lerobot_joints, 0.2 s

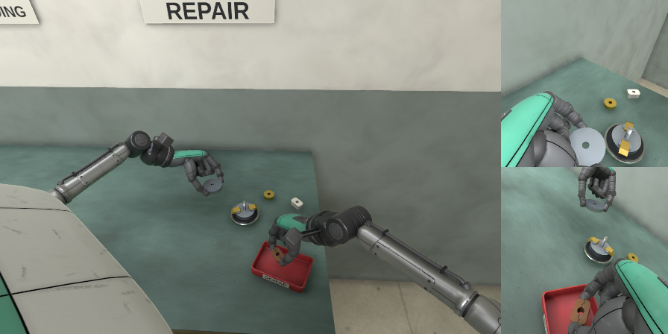R joints 67 74 -73 116 88 -43 11, 458 -184 59, -15 26 -95, 85 52 1, 16, tips 15 25 124, 16 68 125, 6 45 63, -10 43 56, -22 42 51. L joints 76 19 -66 50 106 -55 -5, 641 -5 87, -33 -54 -78, -85 52 0, 29, tips 15 -16 124, 15 -75 125, 6 -45 62, -10 -43 56, -22 -42 51. Torso joints 240. Base. Camera 41 -168 687, 75 8 -66, 8 -100 -2
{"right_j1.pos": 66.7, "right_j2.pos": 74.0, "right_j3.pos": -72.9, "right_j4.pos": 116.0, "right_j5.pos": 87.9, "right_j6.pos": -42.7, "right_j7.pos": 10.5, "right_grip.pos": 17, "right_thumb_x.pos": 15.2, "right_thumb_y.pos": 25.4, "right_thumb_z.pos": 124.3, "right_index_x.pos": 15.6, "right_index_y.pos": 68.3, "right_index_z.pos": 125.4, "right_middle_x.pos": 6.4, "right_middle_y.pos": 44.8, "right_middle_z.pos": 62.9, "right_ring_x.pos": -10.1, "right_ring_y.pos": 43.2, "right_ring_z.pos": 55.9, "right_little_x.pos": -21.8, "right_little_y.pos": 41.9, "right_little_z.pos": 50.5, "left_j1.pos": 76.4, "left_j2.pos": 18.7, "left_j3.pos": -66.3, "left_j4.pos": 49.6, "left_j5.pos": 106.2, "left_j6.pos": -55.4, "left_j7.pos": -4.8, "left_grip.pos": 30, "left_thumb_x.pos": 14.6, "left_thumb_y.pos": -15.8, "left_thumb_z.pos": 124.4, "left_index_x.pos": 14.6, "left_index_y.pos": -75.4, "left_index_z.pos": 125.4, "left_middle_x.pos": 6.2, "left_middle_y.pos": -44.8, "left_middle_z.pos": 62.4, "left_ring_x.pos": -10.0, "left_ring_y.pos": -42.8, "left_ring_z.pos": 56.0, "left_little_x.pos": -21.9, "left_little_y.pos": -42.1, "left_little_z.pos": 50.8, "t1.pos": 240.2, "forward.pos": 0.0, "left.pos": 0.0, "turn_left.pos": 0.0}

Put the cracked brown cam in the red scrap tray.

{"right_j1.pos": 66.5, "right_j2.pos": 73.9, "right_j3.pos": -72.9, "right_j4.pos": 115.8, "right_j5.pos": 88.0, "right_j6.pos": -42.6, "right_j7.pos": 10.3, "right_grip.pos": 1, "right_thumb_x.pos": 16.2, "right_thumb_y.pos": 39.3, "right_thumb_z.pos": 120.7, "right_index_x.pos": 17.3, "right_index_y.pos": 54.1, "right_index_z.pos": 121.8, "right_middle_x.pos": 6.4, "right_middle_y.pos": 44.3, "right_middle_z.pos": 63.1, "right_ring_x.pos": -10.4, "right_ring_y.pos": 42.6, "right_ring_z.pos": 56.2, "right_little_x.pos": -21.4, "right_little_y.pos": 41.9, "right_little_z.pos": 50.5, "left_j1.pos": 76.4, "left_j2.pos": 18.8, "left_j3.pos": -66.3, "left_j4.pos": 49.8, "left_j5.pos": 106.1, "left_j6.pos": -55.3, "left_j7.pos": -4.7, "left_grip.pos": 15, "left_thumb_x.pos": 15.2, "left_thumb_y.pos": -32.7, "left_thumb_z.pos": 122.2, "left_index_x.pos": 17.2, "left_index_y.pos": -58.3, "left_index_z.pos": 121.6, "left_middle_x.pos": 6.3, "left_middle_y.pos": -44.8, "left_middle_z.pos": 62.3, "left_ring_x.pos": -10.1, "left_ring_y.pos": -43.0, "left_ring_z.pos": 55.9, "left_little_x.pos": -21.6, "left_little_y.pos": -42.1, "left_little_z.pos": 50.6, "t1.pos": 240.2, "forward.pos": 0.0, "left.pos": 0.0, "turn_left.pos": 0.0}
